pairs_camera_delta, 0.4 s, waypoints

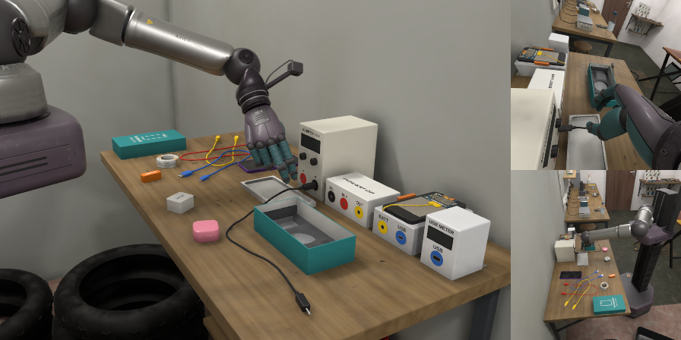R 64 2 946, 35 87 34, 5 35 -94, 29, tips 15 27 125, 23 71 125, 7 72 126, -10 40 65, -21 39 60. Base. Camera 408, 0 -94 -35

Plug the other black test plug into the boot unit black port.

position x=-7 y=-3 z=-106 rotation rx=+1.3 ry=+22.5 rz=+14.9 grip=-8 thumb thumb_x=+0 thumb_y=+1 thumb_z=+0 index index_x=+0 index_y=-7 index_z=+1 middle middle_x=+0 middle_y=-7 middle_z=-1 ring ring_x=+0 ring_y=+0 ring_z=+1 little little_x=+0 little_y=+0 little_z=+0
